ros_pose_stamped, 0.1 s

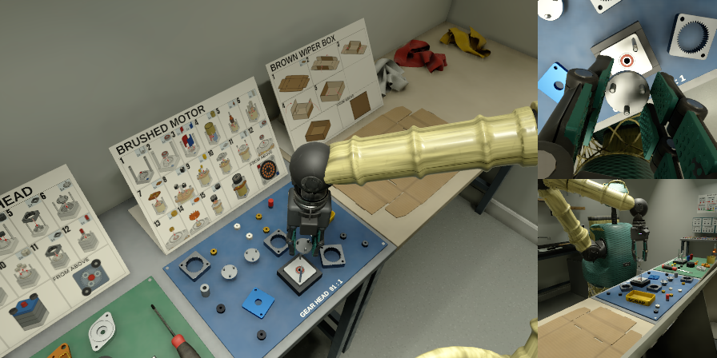R 533 -127 147, 0 0 -100, -45 -89 0, 35. Camera 113 147 890, 61 -28 -74, -40 -92 1
pose: {position: {x: 0.5331, y: -0.1271, z: 0.1469}, orientation: {x: -0.973, y: 0.232, z: -0.002, w: 0.001}}
gripper: {position: 0.0353}

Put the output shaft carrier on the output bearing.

pose: {position: {x: 0.5339, y: -0.1267, z: 0.1274}, orientation: {x: -0.972, y: 0.237, z: -0.002, w: 0.001}}
gripper: {position: 0.0288}
